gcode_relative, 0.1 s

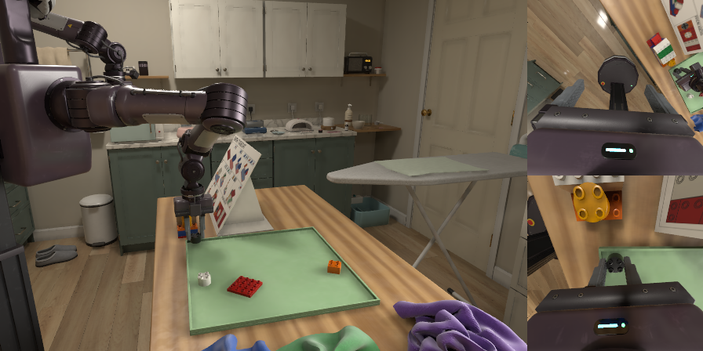R 319 -281 38, 0 0 -100, 74 -67 0, 30. L 370 66 369, 0 0 -100, 0 -100 0, 110. Base. Camera -440 -956 497, 84 48 -27, 49 -87 -1

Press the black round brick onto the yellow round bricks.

T1 G91 G1 X1.1 Y1.7 Z16.6 A-0.2 B0.0 C-0.3 S22.4
